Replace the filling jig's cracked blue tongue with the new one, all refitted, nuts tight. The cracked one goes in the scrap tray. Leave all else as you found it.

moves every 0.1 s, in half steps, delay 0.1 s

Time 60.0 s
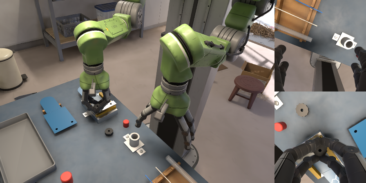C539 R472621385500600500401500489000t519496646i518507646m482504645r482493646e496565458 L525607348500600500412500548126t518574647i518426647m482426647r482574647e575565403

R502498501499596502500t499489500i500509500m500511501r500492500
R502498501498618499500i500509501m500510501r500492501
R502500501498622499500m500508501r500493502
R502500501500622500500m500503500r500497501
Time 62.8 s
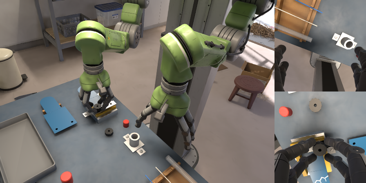C539 R472621385500600500407500463015t518484646i518515647m482516646r482485647e495584454 L525607347500600500412500548126t518574647i518426647m482426647r482574647e575565403

R502498501500528500500
R500500503
hold
Rt500502501i500497500m500498501r500503500
Rt500504501i500495500m500496501r500506500
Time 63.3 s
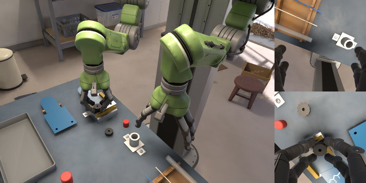C539 R472621385500600500401500484015t518484646i518515647m482516646r482485647e495585453 L525607347500600500412500548126t518574647i518426647m482426647r482574647e575565403

R502498501500498500500t500504500i500495500m500496500
Rt500506500i500494500m500494500r500506500
R502500501500498500500t500506500i500494500m500494500r500506500
R500500503500496500500t500505500i500494500m500494500r500501499
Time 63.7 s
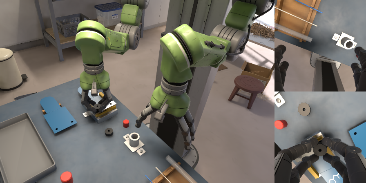C539 R472621385500600500401500483003t518490647i518509647m482511647r482490647e495585453 L525607347500600500412500548126t518574647i518426647m482426647r482574647e575565403

R500500503500488500500t500503498i500495498m500495498r500506497
R500500503500450500500t500507496i500489494m500488494r500514494
R500500503500406500500t500509495i500486492m500486492r500516492
R500498503500384500500i500487493r500515493
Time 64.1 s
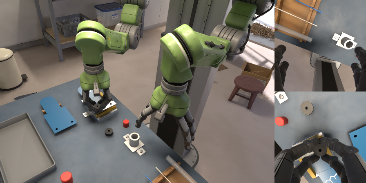C539 R472621385500600500405500468000t518492646i518507647m482508647r482491647e495585453 L525607347500600500412500548126t518574647i518426647m482426647r482574647e575565403

R500496503500380500500t500508496i500487493m500488494r500515493
R500496500500378500500t500509495i500485492m500486493r500517492
R500496500498376499500t500511495i500483491m500485492r500518491
R500496503498378499500r500518490
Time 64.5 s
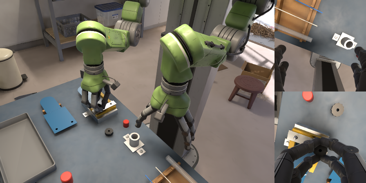C539 R472621385500600500463500407000t519494645i518505646m482506645r482494646e495582454 L525607347500600500412500548126t518574647i518426647m482426647r482574647e575565403

R502496501500380500500t500510495
R500498500499378502500
R500496500499378502500
R500496500500378500500
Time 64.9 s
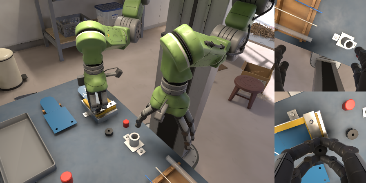C539 R472621385500600500558499419000t519495645i518506646m482505645r482494646e495578456 L525607347500600500412500548126t518574647i518426647m482426647r482574647e575565403

R500496500500378500500
R500496500500378500500
R502496501499378502500
R502496501499378502500
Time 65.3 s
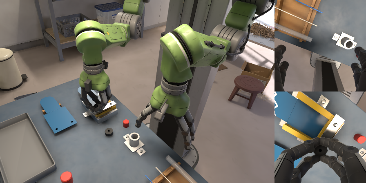C539 R472621385501600500598499483000t519495645i518506646m482505645r482494646e495575456 L525607348500600500412500548126t518574647i518426647m482426647r482574647e575565403

R502496501500378500500
R502496501500378500500
R502496501500378500500
R502496501499378502500
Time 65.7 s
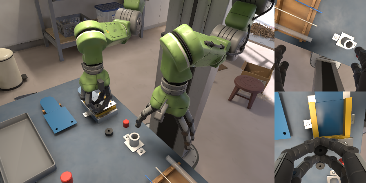C539 R472621385500600500576500566000t519495645i518506646m482505645r482494646e496571457 L525607347500600500412500548126t518574647i518426647m482426647r482574647e575565403

R502496501500378500500
R502496501500378500500
R502496501500378500500
R502496501500378500500e500494503
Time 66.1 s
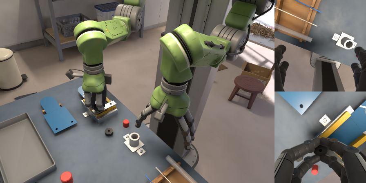C539 R472621385500600501497499600000t519495645i518506646m482505645r482494646e496567457 L525607347500600500412500548126t518574647i518426647m482426647r482574647e575565403

R500496503500378500500e500504500
R500496503498378499500
R500496500500378500500e500498500
R502496501500378500500
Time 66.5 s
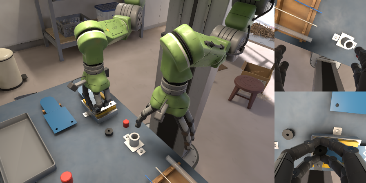C539 R472621385500600500421500561000t519495645i518506646m482505645r482494646e496566457 L525607347500600500412500548126t518574647i518426647m482426647r482574647e575565403

R502496501500386500500
R499496502500428500500
R499496502500472500500
Rt500508496i500486493m500488494r500515493
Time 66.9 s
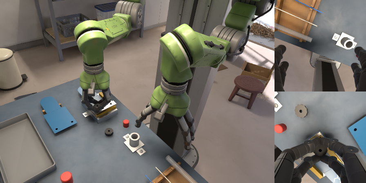C539 R472621385500600500400500491000t519495645i518506646m482505645r482494646e496564458 L525607348500600500412500548126t518574647i518426647m482426647r482574647e575565403

Rt500509495i500484491m500486493r500517491
Rr500518491
Rt500505497i500489494m500491495r500512494
R502496501499510502500t499497500i500501499m500502500r500500499
R502496501499550502500t499491502i500509501m500509502r500492501
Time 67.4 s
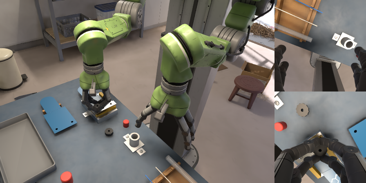C539 R472621385500600500401500489000t519494645i518505645m482505645r482494646e496564457 L525607347500600500412500548126t518574647i518426647m482426647r482574647e575565403

R502498501498594499500i500511502m500509502r500490501
R500500503498618499500t500494501i500510502m500509502r500490501
R500500503500622500500i500504500m500504500r500493500
R502500501500622500500i500501500r500498500
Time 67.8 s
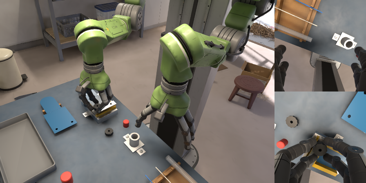C539 R472621385500600499410500544014t518485647i518515647m482514647r482485647e496567458 L525607348500600500412500548126t518574647i518426647m482426647r482574647e575565403

R502500501501622498500r500501500
R500500503501622498500
R500500503500622500500
R500500503500622500500
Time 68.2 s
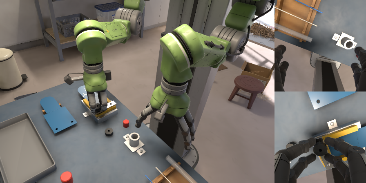C539 R472621385500600500489500599016t518484647i518516647m482516646r482484647e496573457 L525607347500600500412500548126t518574647i518426647m482426647r482574647e575565403

R502500501500622500500
R502500501500622500500
R502500501500622500500
R502498501500622500500
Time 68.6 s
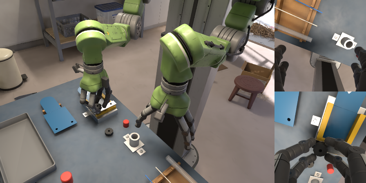C539 R472621385500600500562500579016t518484647i518516647m482516646r482484647e495576456 L525607347500600500412500548126t518574647i518426647m482426647r482574647e575565403

R502498501500622500500
R500500503500622500500
R500500503500622500500
R500500500500622500500e500504497
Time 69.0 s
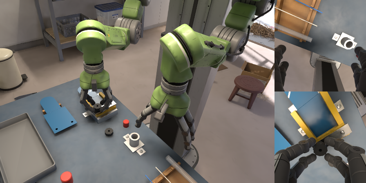C539 R472621385500600500600500490016t518484647i518516647m482516646r482484647e495582455 L525607347500600500412500548126t518574647i518426647m482426647r482574647e575565403

R500498500500622500500
R500500503500622500500e500500500
R500500503498622499500e500500503
R502498501498622499500e500496503
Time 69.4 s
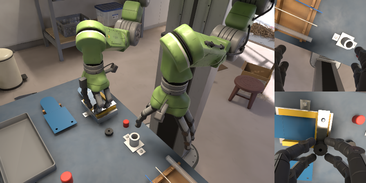C539 R472621385500600500564500423016t518484647i518516647m482516646r482484647e495582454 L525607347500600500412500548126t518574647i518426647m482426647r482574647e575565403

R502498501500622500500
R502500501500622500500
R500500503500622500500
R500498503498622499500
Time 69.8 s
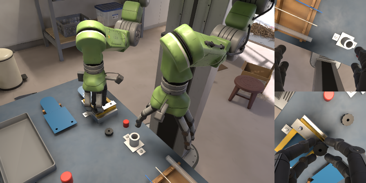C539 R472621385500600500481500402016t518484647i518516647m482516646r482484647e495583454 L525607348500600500412500548126t518574647i518426647m482426647r482574647e575565403

R502498501498622499500
R502500501500624500500
R502500501500614500500
R500500503500572500500
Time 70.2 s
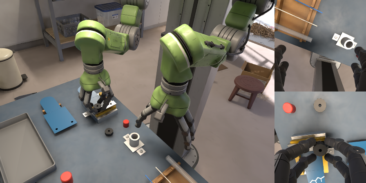C539 R472621385500600500407500463016t518484647i518516647m482516646r482484647e495587453 L525607347500600500412500548126t518574647i518426647m482426647r482574647e575565403

hold
R500498503500504500500
hold
hold
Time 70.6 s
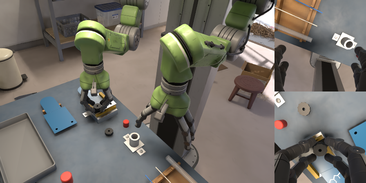C539 R472621385500600500401500484016t518484647i518516647m482516646r482484647e495586453 L525607347500600500412500548126t518574647i518426647m482426647r482574647e575565403

R502500501500498500500t500503500i500497500m500498500r500503500
Rt500505500i500494500m500496500r500505500
R502500501500498500500t500505500r500505500
R500498503500498500500t500505500i500494500m500496500r500505500
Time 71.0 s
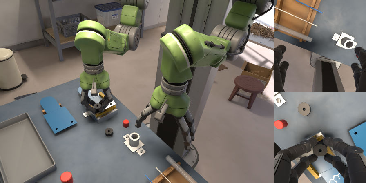C539 R472621385500600500401500483009t518488647i518512647m482513646r482487647e494586453 L525607347500600500412500548126t518574647i518426647m482426647r482574647e575565403

R500498503500498500500t500505500i500494500m500496501r500505500
R500498503500490500500t500506500i500494500m500496501r500505500
R500500503500448500500i500499500m500495500r500505500
R500500503500404500500t500502499i500497499m500497499r500502499
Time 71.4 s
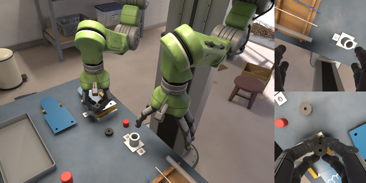C539 R472621385500600500403500476000t519493648i518508648m482510647r482491647e494586453 L525607347500600500412500548126t518574647i518426647m482426647r482574647e575565403

R500500503500384500500t500506497i500489495m500491496r500510496
R500500503500380500500t500511494i500481491m500484492r500517491
R500500500500378500500t500514492i500478488m500480489r500521489
R500498500500378500500
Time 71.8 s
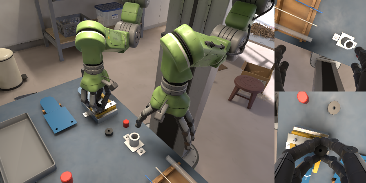C539 R472621385500600500453500412000t519495646i518506647m482506646r482494646e495584454 L525607347500600500412500548126t518574647i518426647m482426647r482574647e575565403

R500498503500378500500i500479489m500483491
R500498503500378500500
R500498503500378500500
R500498503500378500500
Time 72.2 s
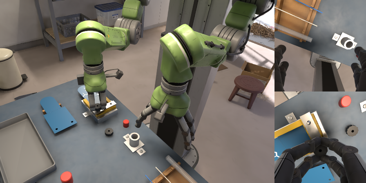C539 R472621385500600500539500408000t519496646i518506647m482505645r482494646e495580455 L525607347500600500412500548126t518574647i518426647m482426647r482574647e575565403

R500498503500378500500
R502498501500378500500
R500496503500378500500
R500496503500378500500
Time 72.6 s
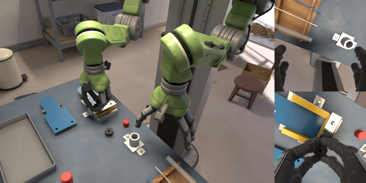C539 R472621385500600501599500483000t519496646i518506647m482505645r482494646e495576456 L525607347500600500412500548126t518574647i518426647m482426647r482574647e575565403

R500498503500378500500
R500498503500378500500
R500498503500380500500
R500496503500380500500
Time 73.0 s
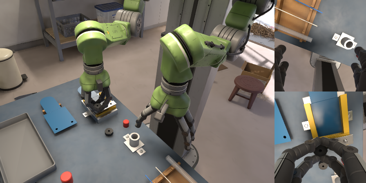C539 R472621385500600501582500557000t519496646i518506647m482505645r482494646e496573456 L525607347500600500412500548126t518574647i518426647m482426647r482574647e575565403

R500498503498378499500
R499498502498378499500
R500496503500378500500
R500496503499378502500
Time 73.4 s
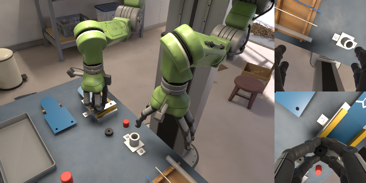C539 R472621385500600500508500600000t519495646i518506647m482505645r482494646e496569457 L525607347500600500412500548126t518574647i518426647m482426647r482574647e575565403

R499498502499378502500
R499498502500378500500e500492500
R500496503500378500500e500498500
R499498502500378500500e500500500
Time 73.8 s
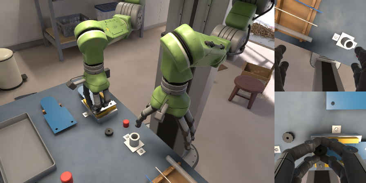C539 R472621385500600500428500569000t519495646i518506647m482505645r482494646e496566458 L525607347500600500412500548126t518574647i518426647m482426647r482574647e575565403

R500498500500378500500
R502496501500386500500e500496500
R500496503500428500500
R499498502500472500500
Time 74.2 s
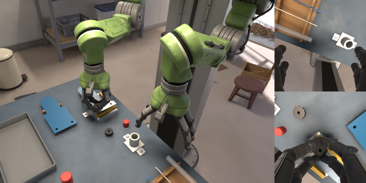C539 R472621385500600500400500494000t519495646i518506647m482505645r482494646e496565458 L525607348500600500412500548126t518574647i518426647m482426647r482574647e575565403

Rt499511495i500482491m500486493r500516492
Rt499512495i500480490m500484492r500518491
Rt499512494i500480489r500519490
R502498501t500503497i500490494m500492495r500510494
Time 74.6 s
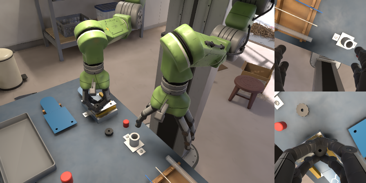C539 R472621385500600500401500488000t519498645i518504646m482505645r482494646e496565458 L525607347500600500412500548126t518574647i518426647m482426647r482574647e575565403

R502496501500510500500t500488501i500508499m500508500r500493499
R500496503500552500500t499478501i500521500m500519501r500481500
R502494501498596499500t499477502i500523501m500519502r500479501
R503496502498616499500t500487501m500515501r500483501
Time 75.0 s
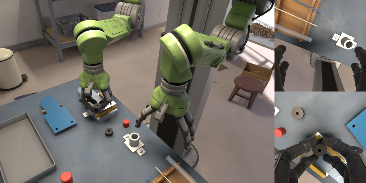C539 R472620385500600500401500513018t518481646i518516646m482516646r482484646e496566457 L525607347500600500412500548126t518574647i518426647m482426647r482574647e575565403

R503498502500622500500i500507501m500506501r500493501
R502498501500622500500i500501500m500502500r500499500
R500498500500622500500
R500500500500622500500t500501500
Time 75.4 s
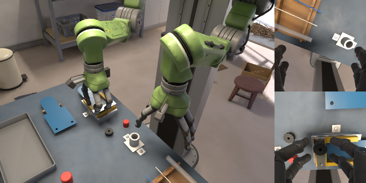C539 R472620385500600500447500585037t519473647i518526646m482526647r482473647e496570457 L525607347500600500412500548126t518574647i518426647m482426647r482574647e575565403

R500500503500622500500
R502500501500622500500
R502498501500622500500
R502498501500622500500
